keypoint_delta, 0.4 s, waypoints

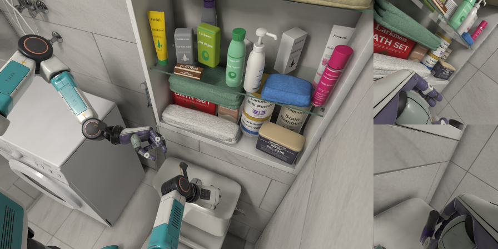R 29 918 380, 2 96 27, 99 2 -13, 11, tips 21 33 121, 22 67 123, 5 51 118, -8 29 64, -17 31 56. L -134 664 421, 64 28 -72, -75 -1 -67, 28, tips 15 -26 122, 24 -70 124, 7 -69 123, -8 -32 78, -18 -32 70. Camera 1755, -5 78 62, 100 6 0

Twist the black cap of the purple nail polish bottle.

R495521483514495513491498507t501526488i499474492m500498499r500500499l501501501 L499499499496500496503500502t500500500i500500500m500500500r499500499l501500501
